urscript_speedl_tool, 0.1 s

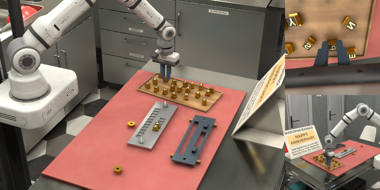R 84 1066 1850, 0 100 -1, -86 1 51, 15. Base. Camera 1982, -1 53 85, 100 2 0

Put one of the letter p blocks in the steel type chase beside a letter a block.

speedl(in_tool([0.000, -0.001, -0.054, 0.00, 0.00, 0.00]), a=5)
rq_move(231)
set_base([0.000, 0.000, 0.00])
